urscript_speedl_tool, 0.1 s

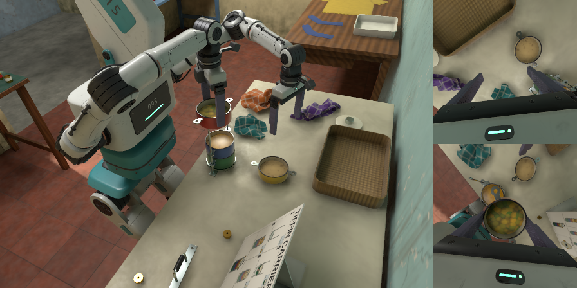R -44 559 783, 0 100 0, 37 0 -93, 111. L 210 687 875, 0 100 0, -74 0 -67, 128. Base. Camera 855, -4 66 75, 100 6 0

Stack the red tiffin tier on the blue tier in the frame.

speedl(in_tool([0.066, -0.094, 0.000, -0.05, 0.06, -0.51]), a=5) # right
rq_move(61) # right
speedl(in_tool([0.000, 0.000, 0.000, 0.00, 0.00, 0.00]), a=5) # left
rq_move(1) # left
set_base([0.000, 0.000, 0.00])
